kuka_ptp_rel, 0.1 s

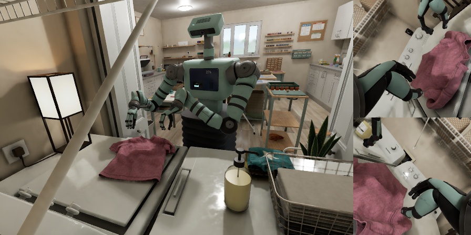R joints 12 34 -4 122 60 -70 19, 478 -221 119, 39 17 -91, 80 43 42, 33, tips 13 17 104, 18 63 105, 3 63 105. L joints 38 2 -57 114 23 -131 95, 404 -47 119, 39 14 -91, -92 16 -37, 29, tips 13 -20 104, 17 -61 105, 3 -62 105. Torso joints 344. Base. Camera 1015 464 470, -76 -55 -35, -57 82 -6

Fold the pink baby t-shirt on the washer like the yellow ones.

R: PTP_REL {A1 0.88, A2 0.81, A3 -0.29, A4 -1.51, A5 1.39, A6 -0.30, A7 -0.70}
R: GRIP(35.2)
L: PTP_REL {A1 -0.21, A2 0.85, A3 0.64, A4 0.60, A5 1.33, A6 1.08, A7 -0.87}
L: GRIP(33.3)
